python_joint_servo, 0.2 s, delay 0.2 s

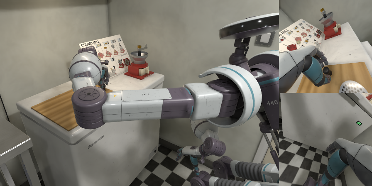R joints 93 -2 -131 130 -164 115 -44, 249 131 520, 0 0 -100, 100 8 0, 119, tips 21 -14 152, 30 130 154, 6 130 155. L joints 126 68 -82 94 103 -62 -21, 789 386 913, 0 -1 -100, -71 70 0, 40, tips 22 -27 153, 34 -88 155, 9 -88 154. Torso joints 268. Base. Camera -236 824 1428, 72 -51 -47, -57 -82 1
right.servo_j([1.629, -0.041, -2.281, 2.263, -2.868, 2.011, -0.763])
right.gripper.move(0.119)
right.move_thumb(0.021, -0.014, 0.152)
right.move_index(0.030, 0.130, 0.154)
right.move_middle(0.006, 0.130, 0.155)
left.servo_j([2.201, 1.190, -1.433, 1.641, 1.802, -1.088, -0.368])
left.gripper.move(0.040)
left.move_thumb(0.022, -0.027, 0.153)
left.move_index(0.034, -0.088, 0.155)
left.move_middle(0.009, -0.088, 0.154)
torso.move(0.268)
base.move(0.000, 0.000, 0.000)

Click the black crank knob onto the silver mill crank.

left.servo_j([2.169, 1.193, -1.437, 1.646, 1.793, -1.055, -0.377])
left.move_index(0.034, -0.088, 0.154)
